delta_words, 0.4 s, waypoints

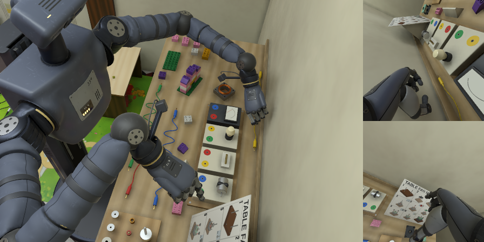R 20 715 320, 0 100 0, 91 0 -41, 72, tips 15 -12 123, 15 105 124, 6 44 74, -10 40 66, -21 39 60. L 327 986 734, 47 88 -7, 14 0 99, 15, tips 17 -26 106, 17 -68 108, 6 -44 74, -10 -40 66, -21 -39 60. Base. Camera 1104, 3 81 59, 100 -4 0

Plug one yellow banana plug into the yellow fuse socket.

R right 0 close 1t500500500i500500500m500500500r500500500l500500500 L right 17 down 51 away 4 tipnear 2 cw 16 tipright 6 open 1t500500500i500500500m500500501r500500500l500500500 B500500500
